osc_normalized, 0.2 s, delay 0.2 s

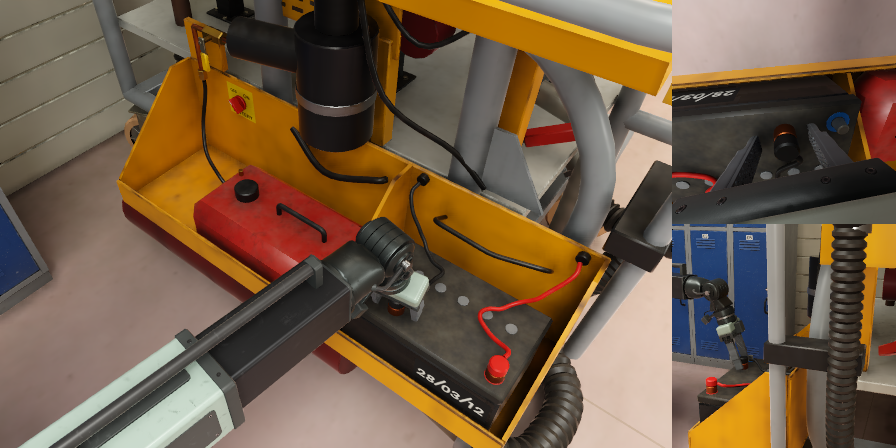R 644 482 188, 20 27 -94, -80 60 0, 66. Camera 468 -83 1008, 8 68 -72, 99 -11 0

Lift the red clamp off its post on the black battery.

[-0.043, -0.114, 0.011, 0.021, -0.016, -0.014, -0.20]
